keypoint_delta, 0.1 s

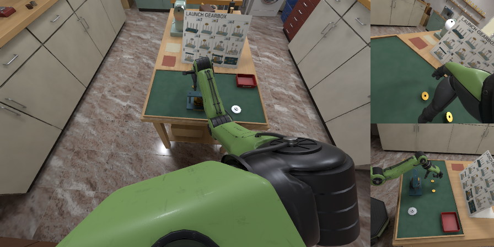R 57 574 583, 0 100 0, -5 0 100, 96, tips 15 -12 123, 24 105 124, 6 106 125, -10 40 66. Base. Camera 639, 0 89 45, 100 0 0

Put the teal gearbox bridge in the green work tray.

R501459498496501525502500477t500517501i500483501m500486501r500500499 B500500500
